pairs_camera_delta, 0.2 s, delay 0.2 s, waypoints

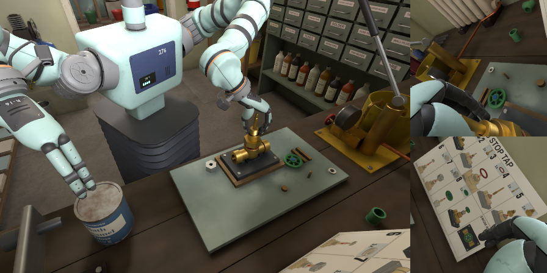R -196 47 315, 2 75 66, 77 41 -49, 81, tips 13 -10 103, 18 89 104, 3 90 105. L 133 -19 589, 2 76 65, -100 4 -2, 20, tips 13 -23 105, 20 -56 105, 6 -56 105. Base. Camera 533, -2 -75 -66

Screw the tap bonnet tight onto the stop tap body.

R: position x=+0 y=+0 z=+0 rotation rx=-0.1 ry=+0.0 rz=-0.1 | L: position x=+0 y=-1 z=-1 rotation rx=-0.1 ry=-6.8 rz=-6.0 grip=-18 thumb thumb_x=+0 thumb_y=-6 thumb_z=-1 index index_x=+0 index_y=+5 index_z=+0 middle middle_x=+0 middle_y=+5 middle_z=+0 | base forward=+0 left=+0 turn_left=+0.0
